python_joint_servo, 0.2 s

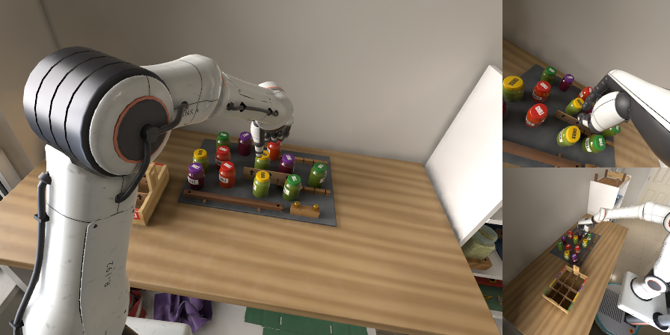R joints 26 16 103 27 28 -52, 681 -215 174, 9 1 -100, 99 -13 9, 1, tips 22 50 176, 22 83 178, 9 62 105, -14 57 94, -30 56 84. Torso joints 521. Base. Camera -43 -206 743, 74 2 -67, 9 -99 7
arm.servo_j([0.447, 0.283, 1.803, 0.473, 0.480, -0.902])
arm.gripper.move(0.001)
arm.move_thumb(0.022, 0.050, 0.176)
arm.move_index(0.022, 0.083, 0.178)
arm.move_middle(0.009, 0.062, 0.105)
arm.move_ring(-0.014, 0.057, 0.094)
arm.move_little(-0.030, 0.056, 0.084)
torso.move(0.521)
base.move(0.000, 0.000, 0.000)

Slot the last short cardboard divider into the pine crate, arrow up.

arm.servo_j([0.485, 0.384, 1.770, 0.605, 0.413, -1.025])
arm.move_index(0.023, 0.084, 0.178)
arm.move_ring(-0.014, 0.058, 0.094)
